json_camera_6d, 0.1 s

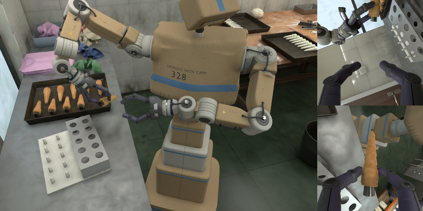R -241 -22 1072, 58 56 59, 82 -40 -42, 26, tips 0 -22 145, 0 21 146. L -128 12 918, -99 2 15, 8 93 37, 37, tips 0 27 146, 0 -26 147. Base. Camera 863, 0 -77 -63
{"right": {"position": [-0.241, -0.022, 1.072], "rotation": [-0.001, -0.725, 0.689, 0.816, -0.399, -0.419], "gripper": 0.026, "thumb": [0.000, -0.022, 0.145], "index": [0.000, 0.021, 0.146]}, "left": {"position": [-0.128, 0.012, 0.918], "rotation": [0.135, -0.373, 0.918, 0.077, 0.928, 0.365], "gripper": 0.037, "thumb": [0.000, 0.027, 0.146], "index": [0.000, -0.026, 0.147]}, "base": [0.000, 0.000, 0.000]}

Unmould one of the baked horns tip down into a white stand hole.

{"right": {"position": [-0.221, -0.014, 1.028], "rotation": [-0.114, -0.687, 0.718, 0.709, -0.562, -0.426], "gripper": 0.011, "thumb": [0.000, -0.017, 0.144], "index": [0.000, 0.013, 0.144]}, "left": {"position": [-0.128, 0.012, 0.918], "rotation": [0.136, -0.372, 0.918, 0.077, 0.928, 0.365], "gripper": 0.037, "thumb": [0.000, 0.027, 0.146], "index": [0.000, -0.026, 0.147]}, "base": [0.000, 0.000, 0.000]}
